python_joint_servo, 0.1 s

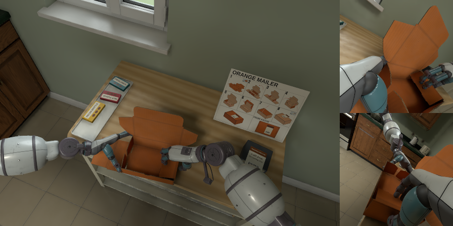R joints 76 53 -69 108 100 -53 -48, 604 -95 885, 1 16 -99, 3 99 16, 51, tips 22 23 153, 30 93 155, 5 96 154. L joints 55 63 -67 113 125 -8 7, 578 103 868, -13 -91 -38, -99 11 6, 119, tips -12 7 146, 27 -160 130, 6 -161 131. Torso joints 485. Base. Camera 224 -156 1823, 55 15 -82, 34 -94 6
right.servo_j([1.333, 0.917, -1.211, 1.883, 1.742, -0.920, -0.841])
right.gripper.move(0.051)
right.move_thumb(0.022, 0.023, 0.153)
right.move_index(0.030, 0.093, 0.155)
right.move_middle(0.005, 0.096, 0.154)
left.servo_j([0.957, 1.107, -1.172, 1.973, 2.181, -0.146, 0.123])
left.gripper.move(0.119)
left.move_thumb(-0.012, 0.007, 0.146)
left.move_index(0.027, -0.160, 0.130)
left.move_middle(0.006, -0.161, 0.131)
torso.move(0.485)
base.move(0.000, 0.000, 0.000)

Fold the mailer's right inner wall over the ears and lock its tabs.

right.servo_j([1.356, 0.883, -1.223, 1.841, 1.749, -0.993, -0.899])
right.gripper.move(0.045)
right.move_thumb(0.022, 0.027, 0.153)
right.move_index(0.030, 0.088, 0.155)
right.move_middle(0.005, 0.095, 0.155)
left.servo_j([0.958, 1.107, -1.173, 1.973, 2.180, -0.145, 0.123])
left.move_thumb(-0.012, 0.006, 0.146)
left.move_middle(0.006, -0.160, 0.131)
